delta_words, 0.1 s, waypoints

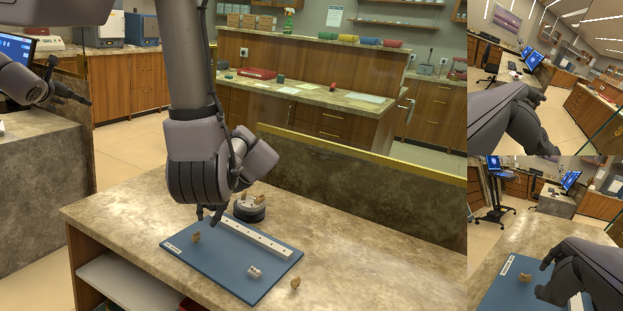R -22 509 767, -18 94 -28, -66 10 74, 14, tips 15 26 124, 22 67 125, 5 44 74, -11 40 66, -27 38 59. L -429 270 975, 54 47 70, 78 3 -63, 96, tips 15 12 123, 26 -105 124, 5 -106 125, -16 -106 122, -40 -102 103. Base. Camera 580, 3 39 92, 100 -9 0

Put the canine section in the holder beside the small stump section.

R left 5 up 1 near 3 tipaway 0 open 1t500500500i500500500m500499499r500500500l500500500 L right 1 near 1 tipaway 0 B499500500
